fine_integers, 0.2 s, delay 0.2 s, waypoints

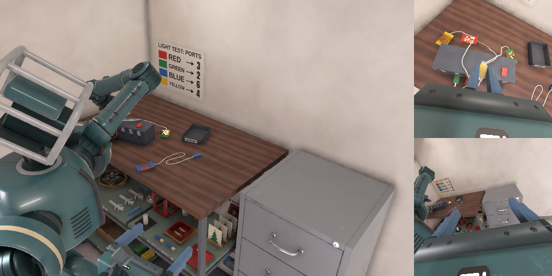R 345 -204 304, 49 87 -7, 87 -49 -2, 110. L 50 711 160, 27 66 -70, 92 -39 -1, 17. Base. Camera 423 -734 842, 1 87 -49, 100 0 3
34534,-20394,30407,-16474,-9375,-15176,11000,5012,71098,15958,-21379,-14054,-8829,1663,0,0,0

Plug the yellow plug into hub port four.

34515,-20377,30422,-16465,-9380,-15176,11000,4414,66858,10291,-21721,-13782,-8992,0,-3,-11,-1
